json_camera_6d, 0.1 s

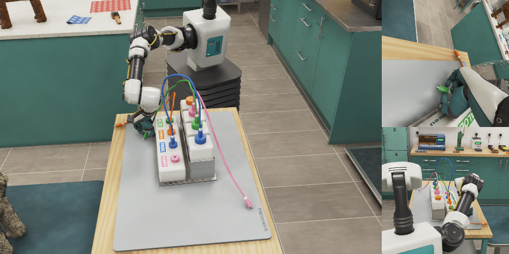R -173 36 1509, 29 78 56, -73 -19 65, 10, tips 17 29 107, 17 65 108, 6 43 74, -10 40 66, -21 39 59. Base. Camera 1741, -3 -82 -57
{"arm": {"position": [-0.173, 0.036, 1.509], "rotation": [-0.616, 0.596, -0.516, -0.734, -0.194, 0.651], "gripper": 0.010, "thumb": [0.017, 0.029, 0.107], "index": [0.017, 0.065, 0.108], "middle": [0.006, 0.043, 0.074], "ring": [-0.010, 0.040, 0.066], "little": [-0.021, 0.039, 0.059]}, "base": [0.000, 0.000, 0.000]}

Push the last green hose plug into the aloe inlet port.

{"arm": {"position": [-0.173, 0.036, 1.509], "rotation": [-0.616, 0.596, -0.516, -0.734, -0.195, 0.651], "gripper": 0.009, "thumb": [0.017, 0.031, 0.107], "index": [0.017, 0.063, 0.108], "middle": [0.007, 0.044, 0.073], "ring": [-0.010, 0.040, 0.066], "little": [-0.021, 0.039, 0.060]}, "base": [0.000, 0.000, 0.000]}
